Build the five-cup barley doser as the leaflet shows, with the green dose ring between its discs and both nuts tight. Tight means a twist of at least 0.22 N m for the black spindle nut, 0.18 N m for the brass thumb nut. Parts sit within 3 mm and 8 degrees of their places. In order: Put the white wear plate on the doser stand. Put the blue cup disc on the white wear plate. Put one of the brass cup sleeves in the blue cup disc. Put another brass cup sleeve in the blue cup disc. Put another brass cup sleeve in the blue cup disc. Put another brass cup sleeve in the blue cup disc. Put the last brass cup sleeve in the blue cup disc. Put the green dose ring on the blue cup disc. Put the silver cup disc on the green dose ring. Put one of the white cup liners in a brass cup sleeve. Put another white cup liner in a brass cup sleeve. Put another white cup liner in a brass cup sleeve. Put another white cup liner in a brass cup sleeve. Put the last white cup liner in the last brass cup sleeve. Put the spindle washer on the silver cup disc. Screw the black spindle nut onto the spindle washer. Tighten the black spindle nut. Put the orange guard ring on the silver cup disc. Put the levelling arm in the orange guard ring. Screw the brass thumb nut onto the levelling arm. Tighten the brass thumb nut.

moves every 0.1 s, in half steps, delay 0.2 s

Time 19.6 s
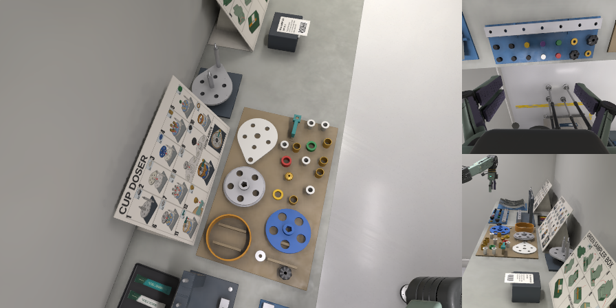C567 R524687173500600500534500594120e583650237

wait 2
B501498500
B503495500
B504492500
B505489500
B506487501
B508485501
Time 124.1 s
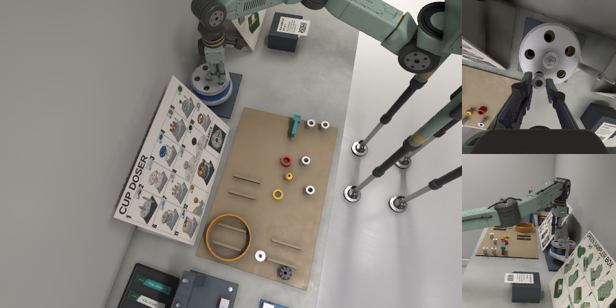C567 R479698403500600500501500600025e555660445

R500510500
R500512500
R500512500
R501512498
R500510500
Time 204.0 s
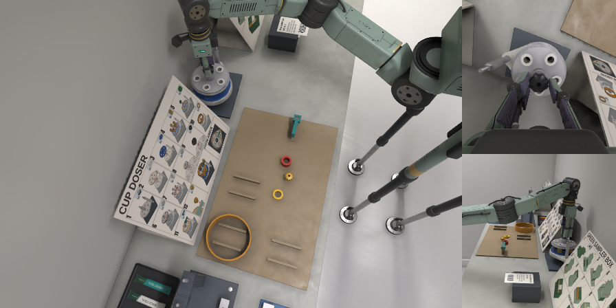C567 R469697408500600500507500400036e553662429

R500500500500616500500
R500500500500622500500e498492499
R500500500500620500500
R502500501500620500500e504488501
R502500501500618500500
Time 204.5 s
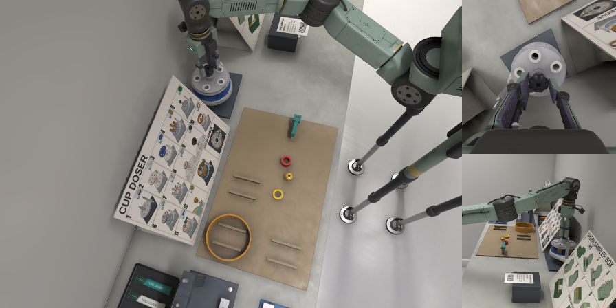C567 R469697408500600500418500442035e554660429

R502500501500622500500
R500500500498620499500e501490498
R500500500498618499500
R500500500500620500500
R501500498500620500500e503490499
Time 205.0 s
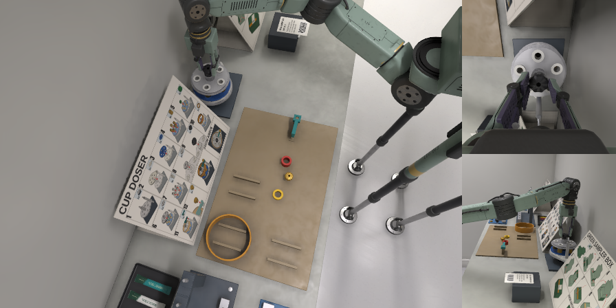C567 R469697409500600499412500548035e555658429

R501500498500620500500
R500500500498618499500e504486498
R500500500498618499500
R500500500500620500500e504488498
R500500500500620500500
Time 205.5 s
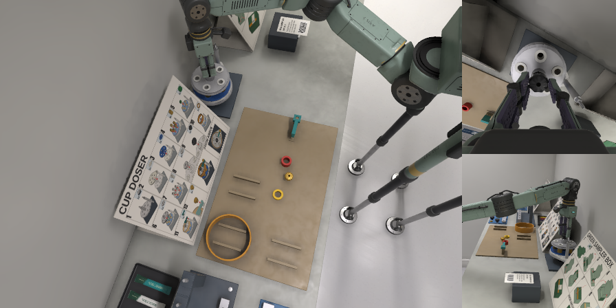C567 R469697409500600500504500600035e556655429

R498500499500618500500e505486496
R498500499500618500500
R498500499500618500500e503486495
R498500499500620500500
R498500499500622500500e504484493
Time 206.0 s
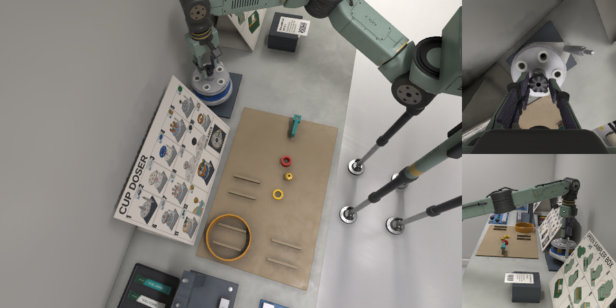C567 R469697408500600500591500541035e556652428

R498500499500620500500
R498500499500618500500e503484492
R499500502500620500500
R499500502500612500500e501484491
R499500502500568500500
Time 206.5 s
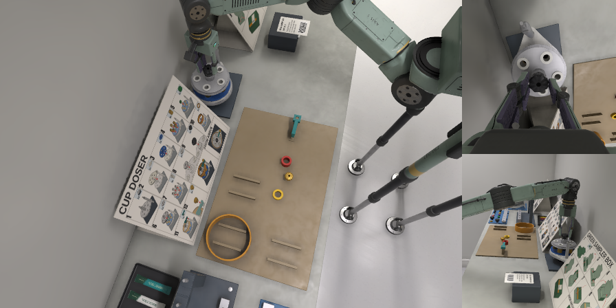C567 R469697408500600500583500444035e557649427

R500500500500524500500
hold
hold
R499500502500500500510
R499500502500500500509
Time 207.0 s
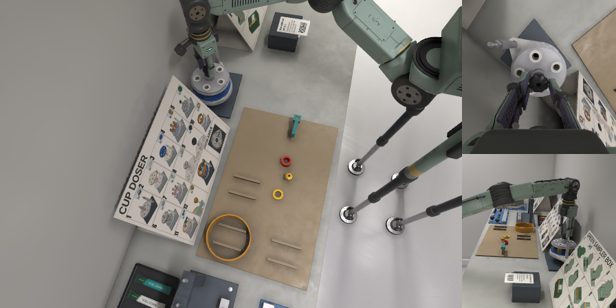C567 R469697408500600500552500415035e558646426

hold
hold
R501500498500492500500
R501500498500450500500
R500500500500406500500e497510505
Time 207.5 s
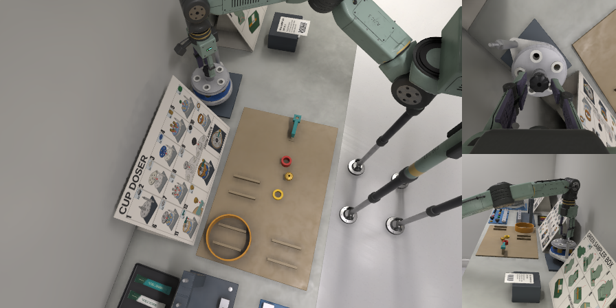C567 R469697408500600500554500416044e558647426

R499500502500386500500
R500500500500382500500
R500500500502380501500e498514506
R502500501502382501500
R500498500500382500500e498510503
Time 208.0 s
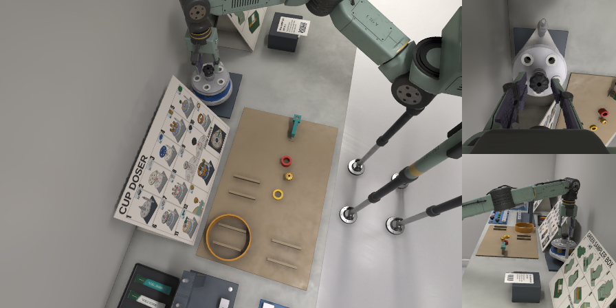C567 R469697408500600500599500490044e557650427

R500500500500382500500
R500502500500382500500e496512502
R499502502501380498500
R500500500500382500500e494512501
R500500500500380500500
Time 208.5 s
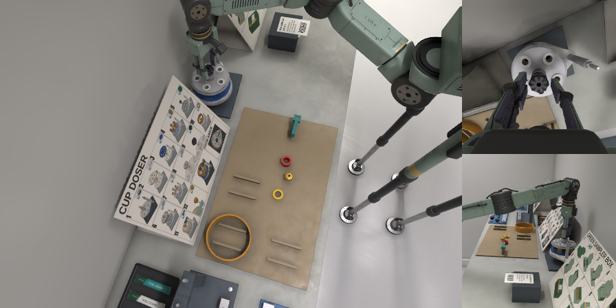C567 R469697409500600499553501585044e556653428

R500500500502382501500e499506502
R498500499502382501500
R500500500500380500500
R500500500500382500500e496508499
R500500500500380500500
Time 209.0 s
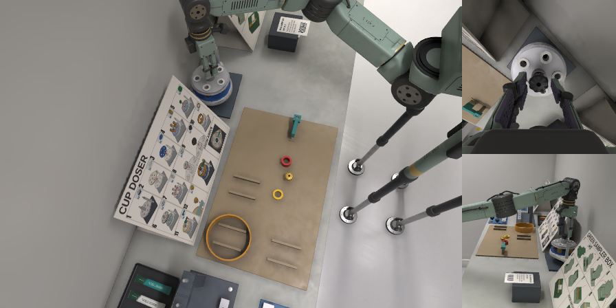C567 R469697409500600499438500579044e555657429

R499500497500382500500e494508498
R498502499500380500500
R500502500500380500500e502504501
R502500501500380500500
R502498501502380501500
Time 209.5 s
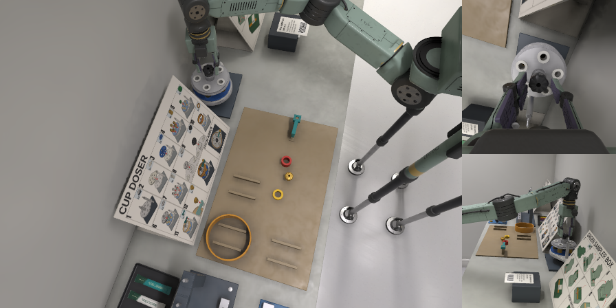C567 R469697408501600499402500479044e554659429

R500500500500382500500e500502500
R500500500500382500500
R500498500500382500500
R500500500500388500482e497508501
R500502500500430500500
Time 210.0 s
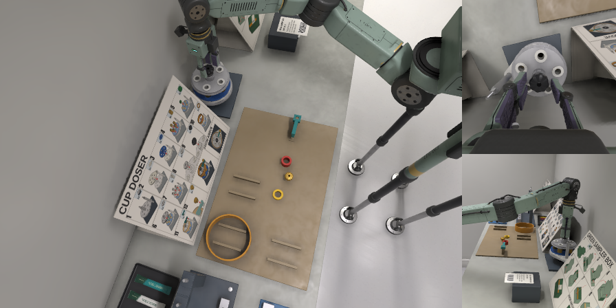C567 R469697408500600500477500403044e553661429

hold
R500500500500496500500
hold
hold
hold
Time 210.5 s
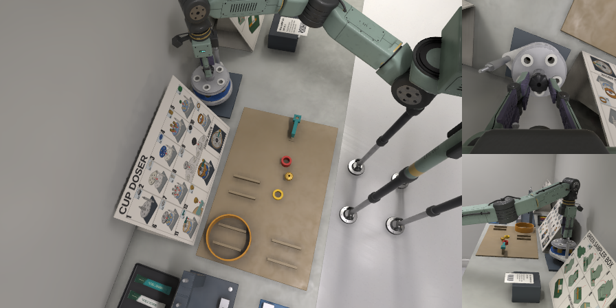C567 R469697408500600500507500400035e553662429

hold
R500500500500550500500e503494499
R500500500500600500500
R500500500500620500500e503492499
R500500500500616500500
R500500500500620500500
R500500500500622500500e503492499
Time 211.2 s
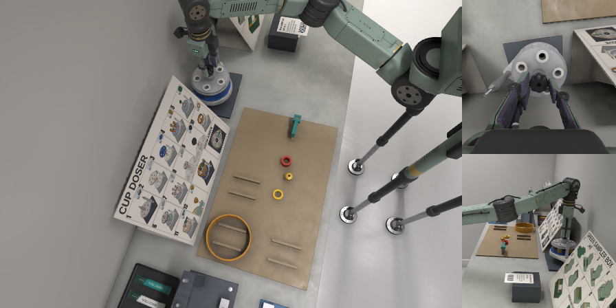C567 R469697408500600500442500418035e554660429

R500500500500622500500
R500500500500622500500e503490499
R500500500500620500500
R500500500500620500500e503490499
R500500500500620500500
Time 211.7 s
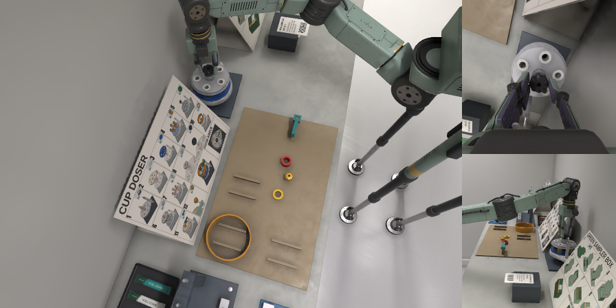C567 R469697408500600500401500517035e554659429

R500500500500620500500e503490499
R500500500500618500500
R500500500500618500500e506486499
R500500500500620500500
R500500500500618500500
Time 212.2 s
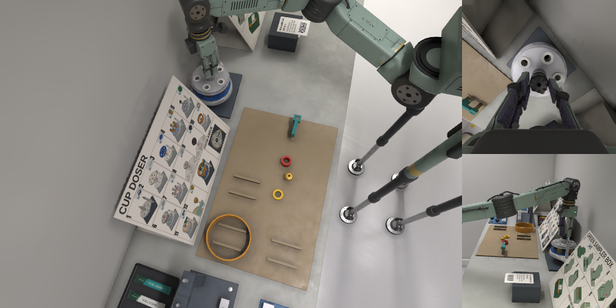C567 R469697408500600500461500592035e555657429

R500500500500620500500e504488498
R500500500500618500500
R500500500500620500500e505484496
R500500500500622500500
R500500500500620500500e503484495
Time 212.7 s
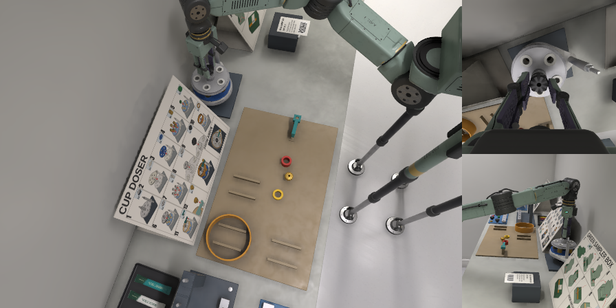C567 R469697408500600500573500568035e556653428

R500500500500620500500
R500500500500620500500e504484493
R500500500500620500500
R500500500500620500500e503484492
R500500500500610500500
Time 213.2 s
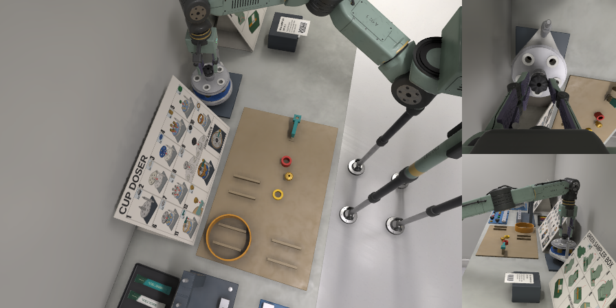C567 R469697408500600500593500464035e557649427

R500500500500572500500
R500500500500528500500
hold
hold
R500500500500500500510
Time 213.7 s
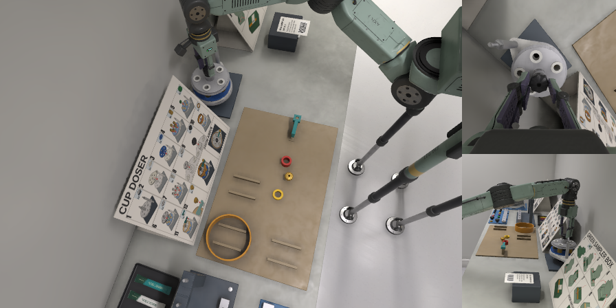C567 R469697408500600500552500415035e557647426

hold
hold
hold
R500500500500492500500
R500500500500450500500e499502502
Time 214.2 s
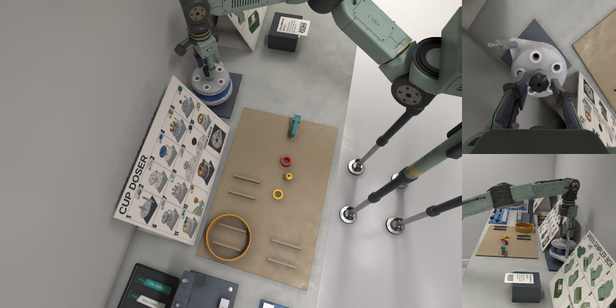C567 R469697408500600500552500415045e557647426

R500500500500406500500
R500500500500384500500e498514506
R500502500500382500500
R500500500500378500500e497514505
R500500500500380500500
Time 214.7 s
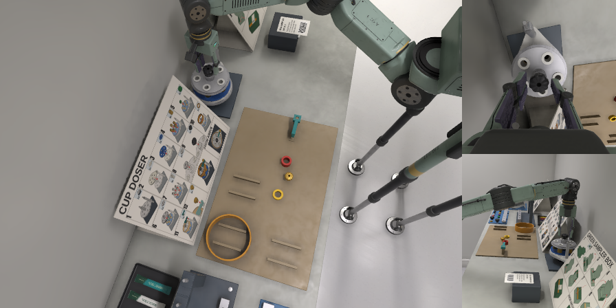C567 R469697408499600500598501478045e557650427

R500500500500380500500e497512505
R499500502500382500500
R500500500502378501500e496508502
R500502500502380501500
R500500500500384500500
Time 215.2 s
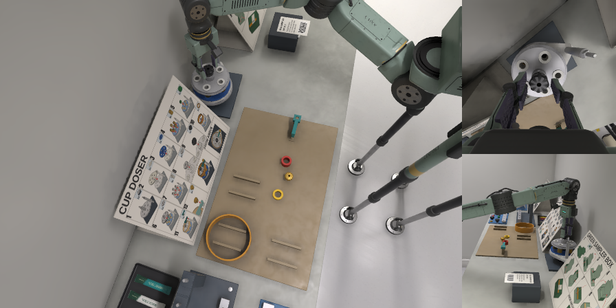C567 R469698408499600500561501579045e556654428

R499500502500382500500e493510500
R500500500500380500500
R500500500502382501500e494510501
R500500500500382500500e496506499
R500500500501382498500
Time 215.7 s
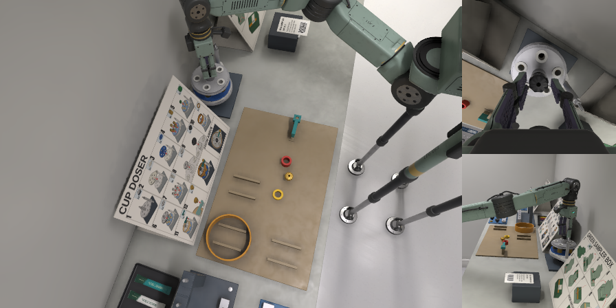C567 R469698409500600499456500590045e555657429

R501500498500378500500e496510499
R499502497500380500500
R500500500502380501500e500502500
R500500500500380500500
R500498500500382500500
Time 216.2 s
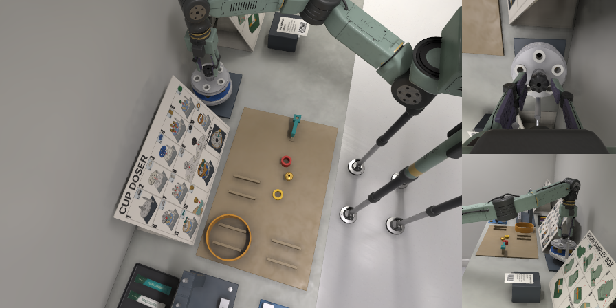C567 R469698408501600500401501511045e554659429

R500500500500382500500e499506502
R500500500500380500500
R500500500500380500500e502504501
R500502500500382500500
R500500500500388500482
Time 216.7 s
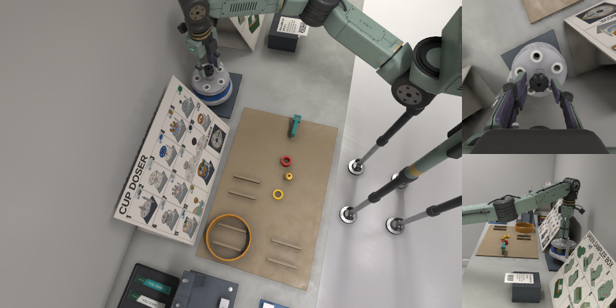C567 R469697408500600500446500416045e554661429

R500500500500432500500e500500500
R500500500500476500500
hold
R502498501500500500500
hold
